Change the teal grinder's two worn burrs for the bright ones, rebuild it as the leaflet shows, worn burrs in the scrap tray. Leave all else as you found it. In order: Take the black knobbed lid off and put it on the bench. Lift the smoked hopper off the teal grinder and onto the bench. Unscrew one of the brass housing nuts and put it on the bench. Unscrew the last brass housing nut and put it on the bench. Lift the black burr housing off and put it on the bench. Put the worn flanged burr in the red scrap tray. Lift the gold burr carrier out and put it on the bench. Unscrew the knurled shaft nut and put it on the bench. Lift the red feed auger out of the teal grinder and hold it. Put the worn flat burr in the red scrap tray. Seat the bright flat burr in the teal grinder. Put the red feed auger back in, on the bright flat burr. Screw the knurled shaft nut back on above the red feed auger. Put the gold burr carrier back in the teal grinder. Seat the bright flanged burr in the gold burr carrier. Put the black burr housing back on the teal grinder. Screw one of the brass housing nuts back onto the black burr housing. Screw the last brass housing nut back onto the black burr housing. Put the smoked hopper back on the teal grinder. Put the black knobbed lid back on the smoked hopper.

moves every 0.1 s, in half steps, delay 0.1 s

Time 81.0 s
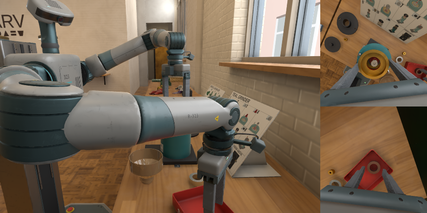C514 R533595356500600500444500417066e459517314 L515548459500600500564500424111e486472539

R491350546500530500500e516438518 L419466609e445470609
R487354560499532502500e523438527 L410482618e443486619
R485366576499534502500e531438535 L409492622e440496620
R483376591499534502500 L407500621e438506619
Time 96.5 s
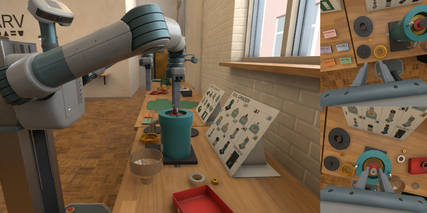C514 R516553459500600500501500400034e490481378 L483543517500600499501499400040e451477596

R499498497502654501500
R499498497500656500500e486462512
R499498497502656501500
R499498497501648498500e483458514
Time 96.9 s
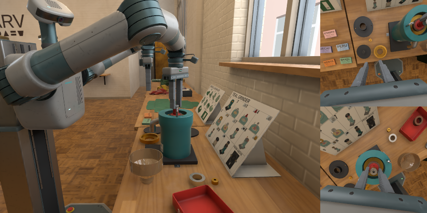C514 R516553459500600500427500432034e488476379 L483543517500600499501499400040e451477596

R499496497501608498500
R496496498501564498500
hold
hold
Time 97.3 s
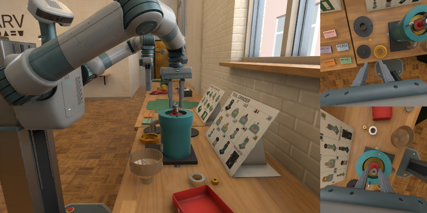C514 R516553459500600500401500490034e486470380 L483543517500600499501499400040e451477596

R499498497
hold
R499498497500492500482
R498498499500454500500
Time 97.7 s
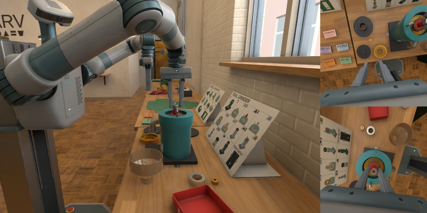C514 R516553459500600500400500494034e485469380 L483543517500600499501499400040e451477596

R498498499500408500500
R498498499500372500500e517540492
R498498499500354500500
R498498499500348500500
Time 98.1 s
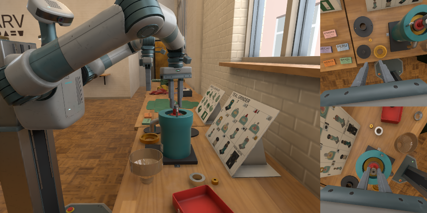C514 R516553459500600500409500459026e487473379 L483543517500600499501499400040e451477596

R498498499499346502500e518544494
R498498499499346502500
R498498499499344502500
R498498499500344500500e514540497
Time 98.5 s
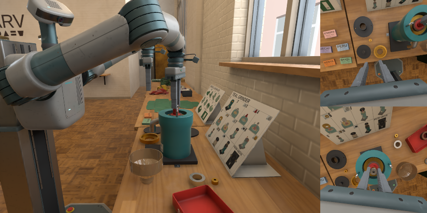C514 R516553459500600500467500405026e489479378 L483542517500600499501499400040e451477596

R498498499500344500500
R498498499500346500500
R498498499500346500500e511534500
R498498499500346500500
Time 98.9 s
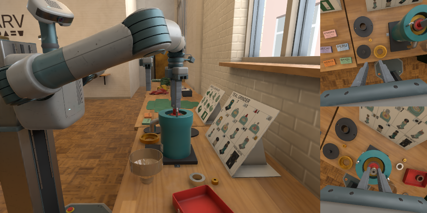C514 R516553459500600500548500412026e491485377 L483543517500600499501499400040e451477596

R498498499500344500500
R498498499500344500500e509530504
R498498499500344500500
R498498499500346500500
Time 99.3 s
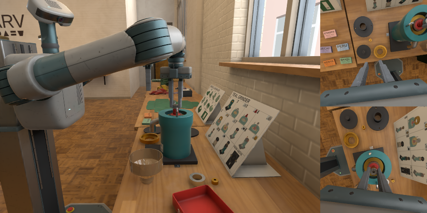C514 R516553459500600500597500477026e493490377 L483543517500600499501499400040e451477596

R499498497500346500500e507528503
R499498497500344500500
R498498499500344500500
R498498499500344500500e507526505
